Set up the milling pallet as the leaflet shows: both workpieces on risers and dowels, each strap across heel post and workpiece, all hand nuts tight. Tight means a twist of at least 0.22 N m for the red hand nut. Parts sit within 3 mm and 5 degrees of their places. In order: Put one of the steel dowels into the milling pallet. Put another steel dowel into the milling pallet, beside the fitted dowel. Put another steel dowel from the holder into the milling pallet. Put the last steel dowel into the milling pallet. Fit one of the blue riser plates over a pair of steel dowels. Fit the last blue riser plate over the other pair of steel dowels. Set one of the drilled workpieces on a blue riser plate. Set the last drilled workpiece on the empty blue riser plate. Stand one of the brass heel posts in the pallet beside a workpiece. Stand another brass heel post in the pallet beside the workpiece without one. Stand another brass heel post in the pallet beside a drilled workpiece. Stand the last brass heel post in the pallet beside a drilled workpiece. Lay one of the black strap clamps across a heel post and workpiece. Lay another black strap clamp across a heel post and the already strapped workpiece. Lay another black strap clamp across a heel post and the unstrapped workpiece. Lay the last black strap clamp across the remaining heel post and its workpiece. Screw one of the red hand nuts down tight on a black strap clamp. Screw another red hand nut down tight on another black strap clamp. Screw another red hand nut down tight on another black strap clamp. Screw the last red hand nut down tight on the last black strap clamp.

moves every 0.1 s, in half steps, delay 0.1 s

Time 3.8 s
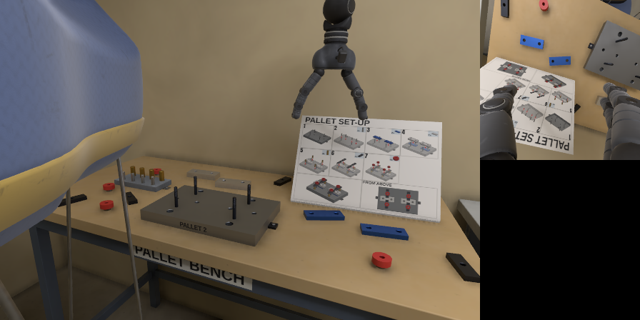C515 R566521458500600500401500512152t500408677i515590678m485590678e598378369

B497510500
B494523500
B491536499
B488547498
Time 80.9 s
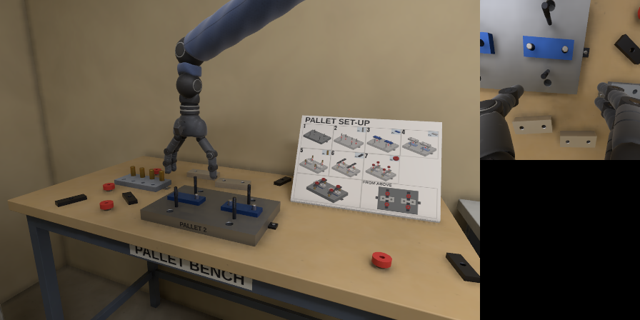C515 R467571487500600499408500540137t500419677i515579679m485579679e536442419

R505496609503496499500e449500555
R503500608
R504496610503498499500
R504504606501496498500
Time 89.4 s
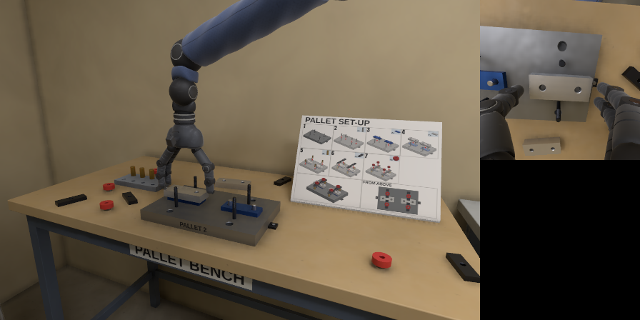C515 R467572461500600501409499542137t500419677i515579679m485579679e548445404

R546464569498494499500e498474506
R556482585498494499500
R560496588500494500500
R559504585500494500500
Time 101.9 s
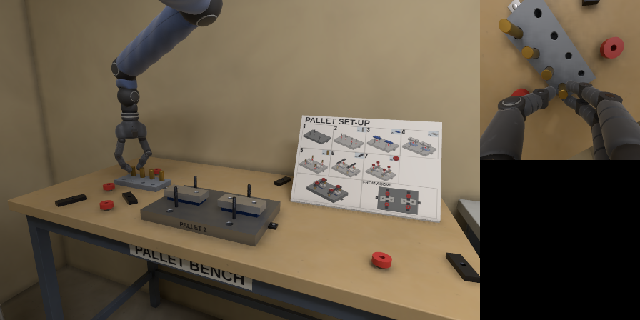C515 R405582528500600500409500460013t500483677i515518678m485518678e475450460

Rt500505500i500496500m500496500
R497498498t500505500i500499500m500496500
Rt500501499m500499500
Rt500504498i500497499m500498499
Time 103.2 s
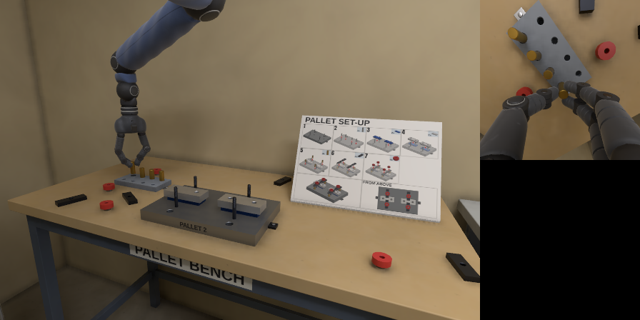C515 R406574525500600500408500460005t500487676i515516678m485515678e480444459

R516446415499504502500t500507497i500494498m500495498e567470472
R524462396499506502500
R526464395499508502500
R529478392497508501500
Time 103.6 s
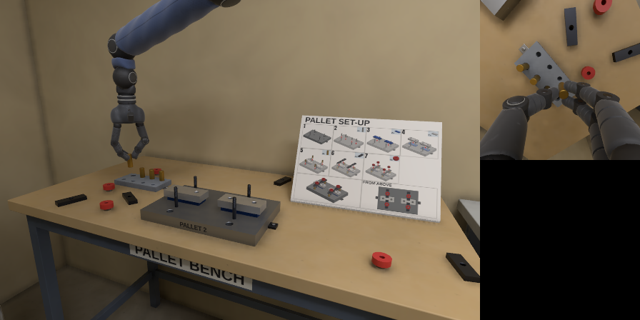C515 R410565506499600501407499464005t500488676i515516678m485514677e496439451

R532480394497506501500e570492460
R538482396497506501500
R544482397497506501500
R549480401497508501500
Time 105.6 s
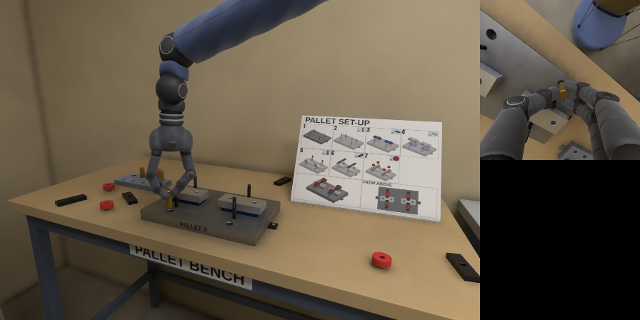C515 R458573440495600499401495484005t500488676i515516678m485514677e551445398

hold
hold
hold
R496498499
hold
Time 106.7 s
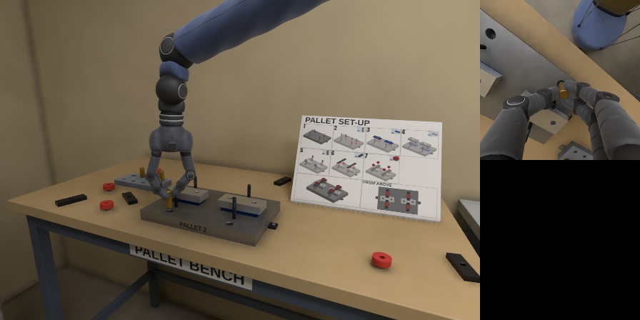C515 R458574440495600499401495484005t500488676i515516678m485514677e551446399

R498508499
R498508499502500501500
R498508499
R498508499e499504497
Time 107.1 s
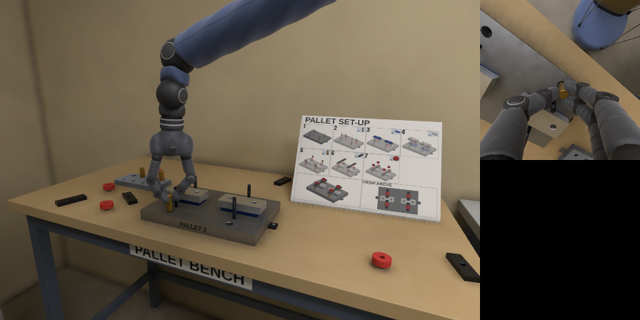C515 R458577440495600499401495485005t500487676i515515678m485514677e551448398

R497508498e497504501
R497508498e498504499
R497508498
R498508499
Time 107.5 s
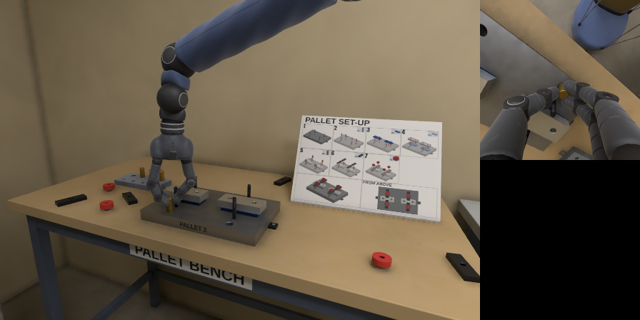C515 R458579440495600499401495484005t500487676i515515678m485514677e550448399

R498508499
R498506499
R498496499
hold
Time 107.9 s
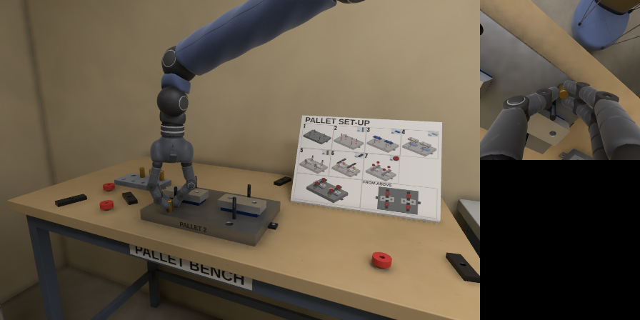C515 R458580440495600499401495484004t500488676i515515678m485514677e550449399

hold
hold
hold
hold
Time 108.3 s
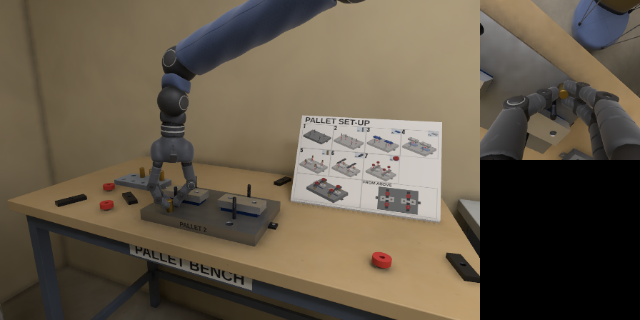C515 R458580441495600499401495484004t500488676i515515678m485514677e550449399

R497498498t500505498i500495498m500497499
R497500498t500502499i500498499m500499499
R497498498t500499500i500501500m500501500
R498494499t500498500i500502500m500502500
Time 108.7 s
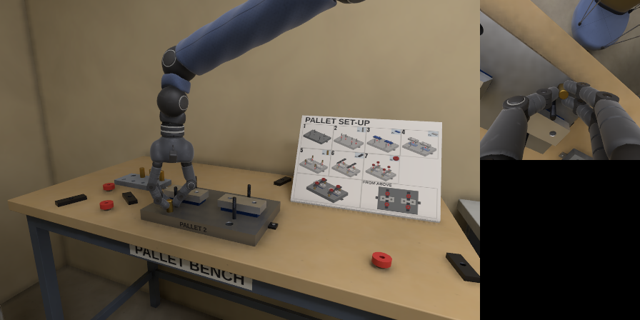C515 R458580440495600499401495484006t500486677i515516678m485515677e550449399

R498486499t500496500i500503500m500504500
R498472499t500496500i500504500m500505500
R497450498t500488500i500510500m500510500
R497430498499498497500t500490500i500508500m500508501
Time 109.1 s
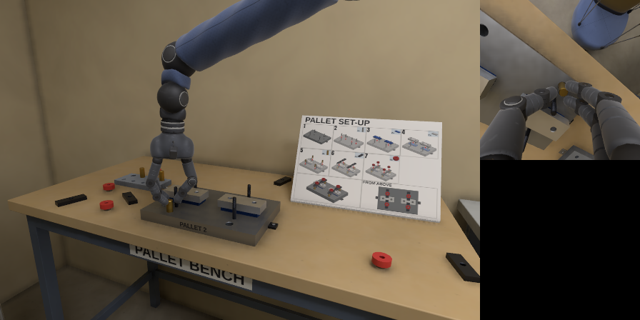C515 R458575441494600500401494484017t500481677i515521678m485520677e551446398

R494412506499496497500t500493500i500504500m500504501e504452498
R488406518499496497500
R473416544499494497500i500499500
R459438569498494499500
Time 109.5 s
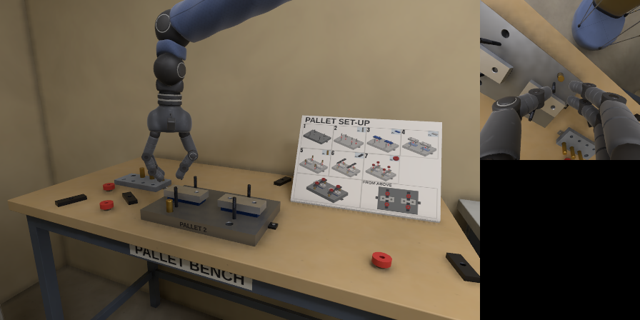C515 R456557445496600500402496481028t500474677i515525678m485524678e549437401

R451462585498494499500e451470571
R449480591499494497500e435448584
R446492592499492497500e430456583
R445498593501492498500e433482576
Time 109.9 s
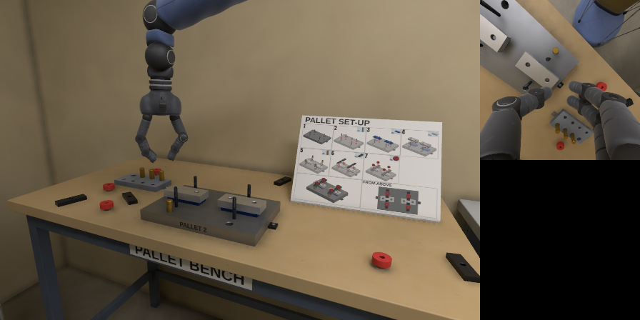C515 R444552467497600499403497476028t500474677i515525678m485524678e536427419

R447506590501494498500e439504567
R449508591503494499500e436508563
R449514591503494499500e436512561
R446514592503494499500e431512560
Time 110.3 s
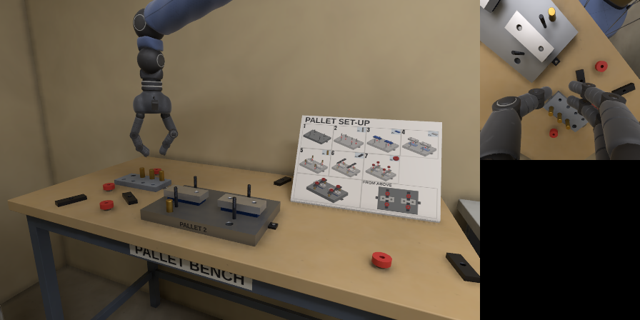C515 R435555484498600498404497472028t500474677i515525678m485524678e521428433

R445514593503494499500e424514560
R446516592501494498500e424514557
R447518590504494498500
R449520588504494498500
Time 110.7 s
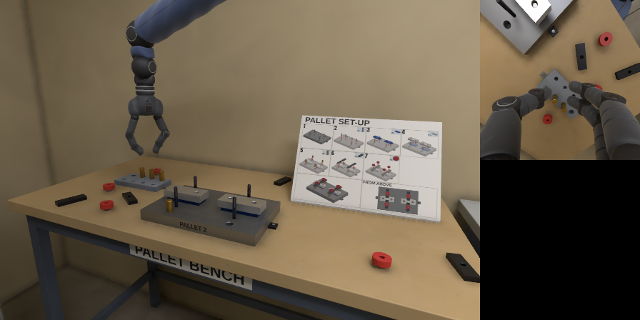C515 R425559505499600498405498468028t500474677i515525678m485524678e504430446

R453530582503494499500
R459536573503494499500
R468542556504494498500
R477540535504494498500
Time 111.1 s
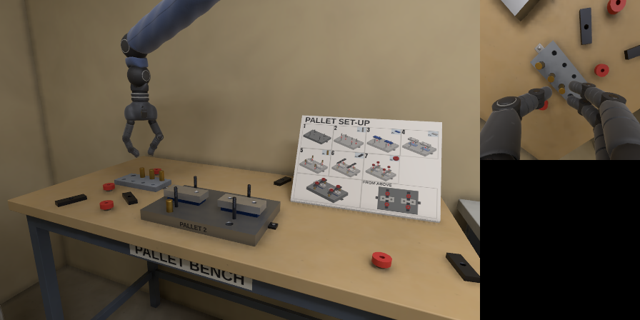C515 R416566521500600499407499463028t500474677i515525678m485524678e489436454

R487534516e472520513
R495522504e488514507
R498510499
hold
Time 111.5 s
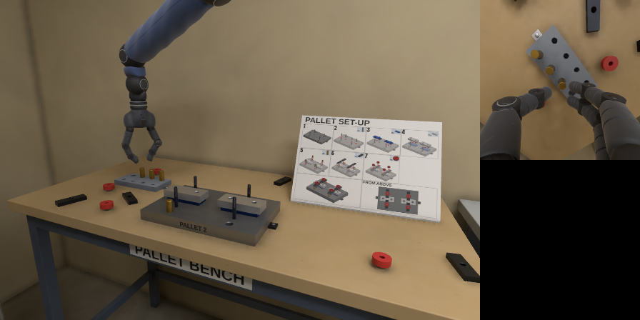C515 R415572523500600500408500462028t500474677i515525678m485524678e486439456

hold
hold
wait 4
R499496497
hold
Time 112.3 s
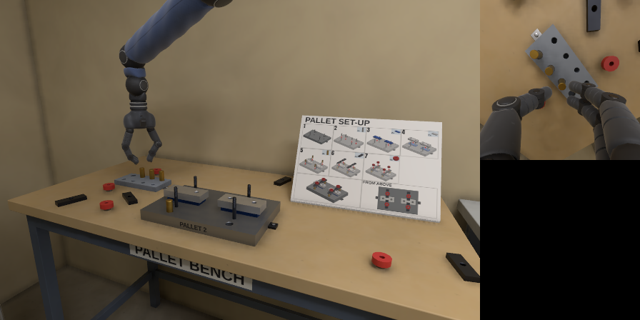C515 R415572523500600500408500462028t500474677i515525678m485524678e486439456

hold
R497498498
R497506498
R497522498
R497536498
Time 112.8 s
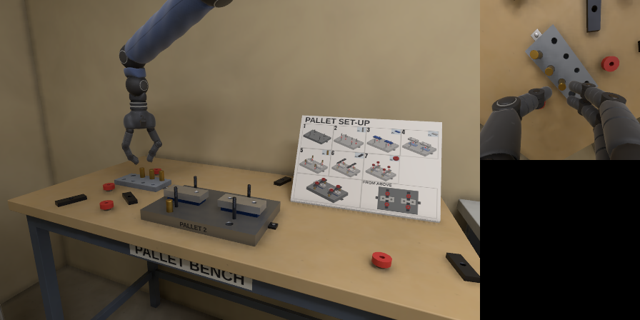C515 R415573523500600500408500462028t500474677i515525678m485524678e486440456

R496542499
R498534499t500505500i500495500m500495500
R499520497
R499506497t500505500i500495500m500494500
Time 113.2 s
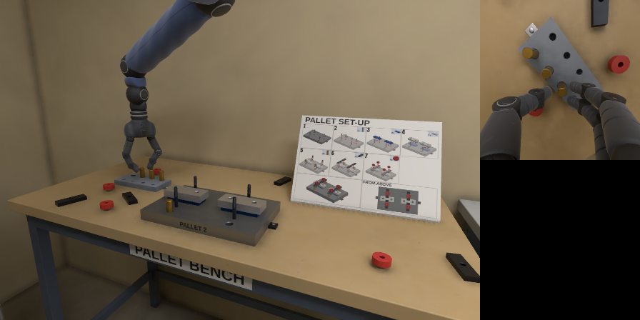C515 R415582523500600500408500462024t500476677i515523678m485522678e484445457

Rt500505500i500495500m500494500
Rt500505500i500495500m500494500
Rt500505500i500495500m500494500
Rt500505500i500495500m500494500
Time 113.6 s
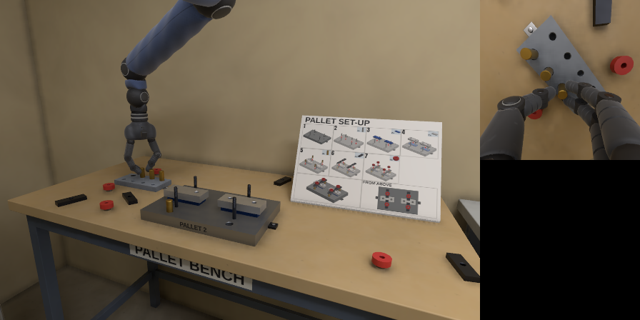C515 R415582523500600500408500462011t500482677i515517678m485515678e484446457

Rt500505500i500495500m500494500
R497498498t500501499i500499499m500498499
Rt500504498i500497499m500497498
Rt500506497i500495498m500495497
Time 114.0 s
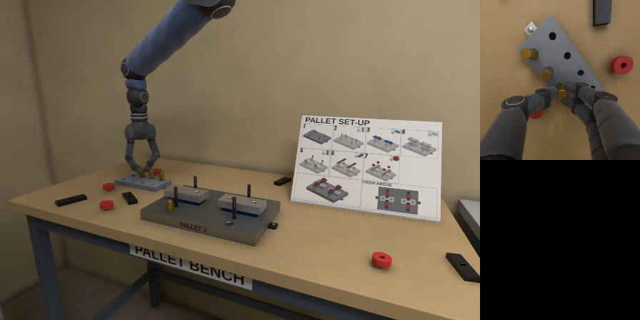C515 R415582523500600500408500462007t500484677i515515678m485513679e484446457

Rt500508497i500494498m500494497
hold
Rm500494498
hold
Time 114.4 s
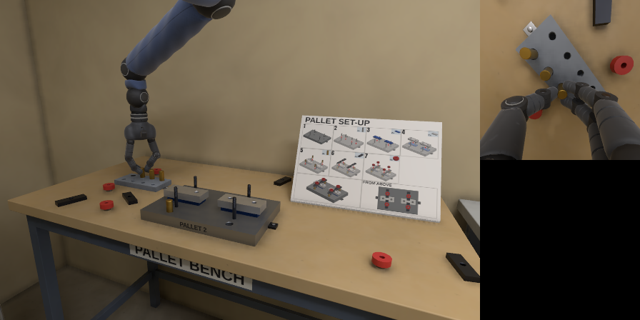C515 R415582523500600500408500462005t500486676i515514678m485512678e484446457

hold
R498484499
R498468499
R499446497500502500500
R506430492500506500500e516460494
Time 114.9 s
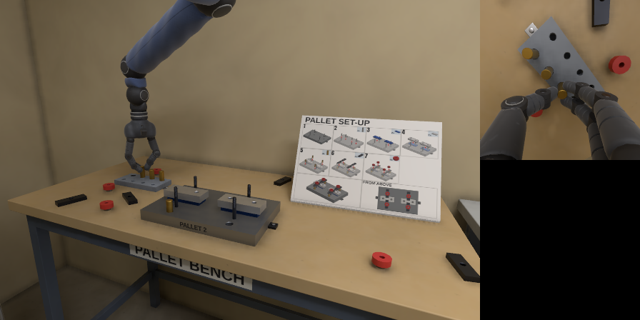C515 R415577523500600500407500462005t500486676i515514678m485512678e486442456

R530426477500512500500
R557432461500516500500
R582452449499520502500
R592474441499522502500e594488445
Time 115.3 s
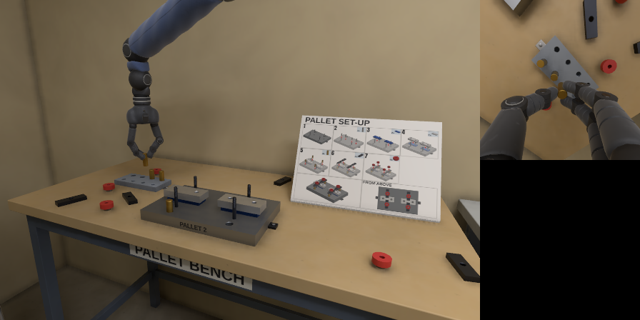C515 R423564518500600501404500471005t500486676i515514678m485512678e500434449

R594488438499522502500
R593492439500522500500
R593498437497524501500
R591496438499524502500e583502430
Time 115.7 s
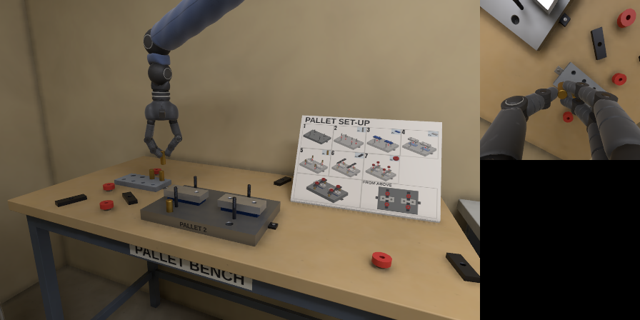C515 R444563505499600501401499487005t500486676i515514678m485512678e520434435

R593496439499524502500
R594496438500522500500
R595500436498522499500
R594498438499522502500e571502415
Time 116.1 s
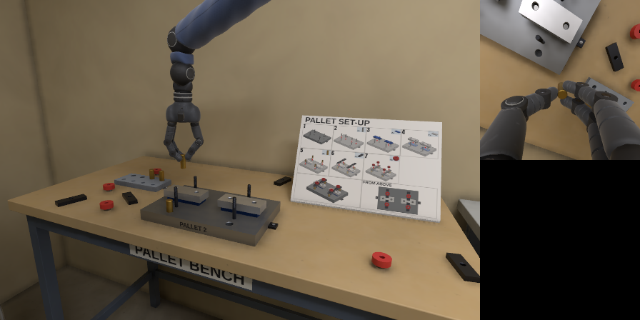C515 R464562492498600502400498504005t500486676i515514678m485512678e537434418

R591498438499524502500
R591498438499524502500
R591498438499522502500
R593496439500522500500e556504405
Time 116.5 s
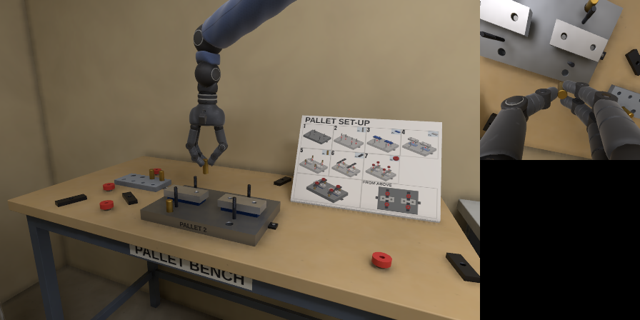C515 R484563479497600502402497521005t500486676i515514678m485512678e551435398

R594498438500522500500e548504407
R590502440500524500500e542508408
R586514442499524502500e536518413
R576518450499522502500e529520423
